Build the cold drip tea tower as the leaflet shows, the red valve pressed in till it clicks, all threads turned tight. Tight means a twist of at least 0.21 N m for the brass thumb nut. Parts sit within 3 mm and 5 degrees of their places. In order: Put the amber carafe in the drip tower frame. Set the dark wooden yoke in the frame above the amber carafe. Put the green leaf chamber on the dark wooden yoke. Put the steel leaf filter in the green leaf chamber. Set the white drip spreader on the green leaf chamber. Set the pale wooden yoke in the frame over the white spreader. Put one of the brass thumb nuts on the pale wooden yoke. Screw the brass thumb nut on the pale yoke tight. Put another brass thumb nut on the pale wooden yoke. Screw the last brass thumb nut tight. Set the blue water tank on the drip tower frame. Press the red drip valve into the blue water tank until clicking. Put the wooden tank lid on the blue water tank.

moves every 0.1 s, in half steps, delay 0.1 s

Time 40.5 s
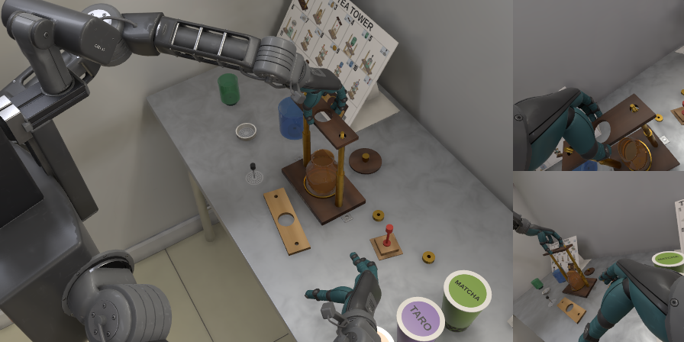C551 R518754385449557564579500562096t515488623i521606624m504606625r487607622e463731272 L520735477500600501413501451051t515487624i524421625m506421625r490456556e409682488

L502504502
L498502502
L496502500
hold
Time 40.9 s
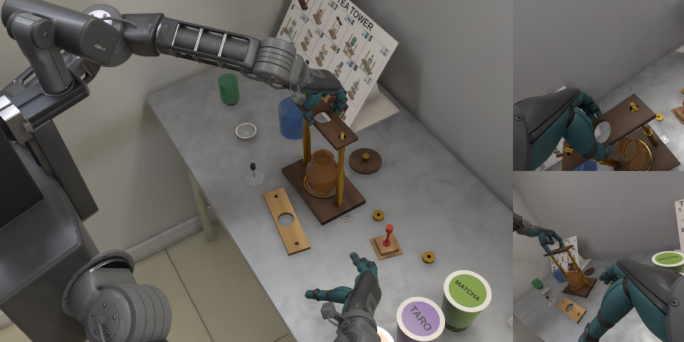C551 R518753385449557564579500562096t515488623i521606624m504606625r487607622e463731272 L519736477501600501413501451051t515487624i524421625m506421625r490456556e409683489

L500502496
L500502496
L502502496
L504504498
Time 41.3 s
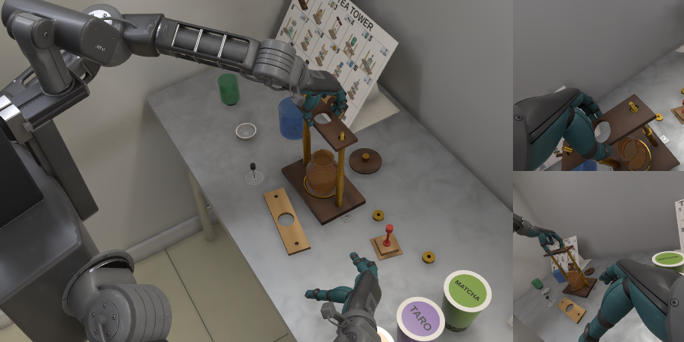C551 R518753385449557564579500562096t515488623i521606624m504606625r487607622e463731272 L520736477501600501413501451051t515487624i524421625m506421625r490456556e409683489

L502504500
L500502502
hold
hold
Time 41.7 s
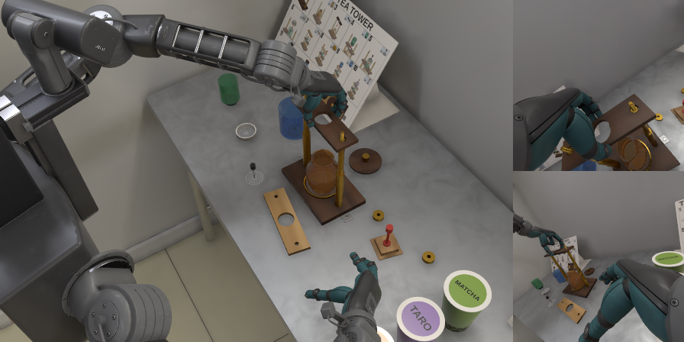C551 R518753385449557564579500562096t515488623i521606624m504606625r487607622e463731272 L520737477501600501413501451051t515487624i524421625m506421625r490456556e410683489

hold
L498508500
L498520500
L500530500
L500538500
